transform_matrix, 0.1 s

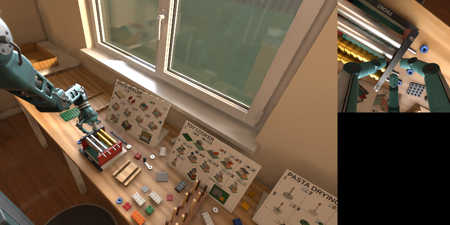R 367 214 119, -1 -7 -100, -2 100 -7, 30, tips 0 -25 152, 19 11 152, -19 11 152. Base. Camera 33 -530 918, 63 44 -64, 63 -77 10
matrix: -1.000 -0.019 -0.014 0.367 -0.018 0.998 -0.066 0.214 0.016 -0.065 -0.998 0.119; gripper: 0.030; thumb: 0.000 -0.025 0.152; index: 0.019 0.011 0.152; middle: -0.019 0.011 0.152
base: 0.000 0.000 0.000

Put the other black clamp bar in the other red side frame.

matrix: -1.000 -0.020 -0.014 0.367 -0.019 0.998 -0.065 0.215 0.016 -0.065 -0.998 0.122; thumb: 0.000 -0.023 0.152; index: 0.020 0.012 0.152; middle: -0.020 0.012 0.152
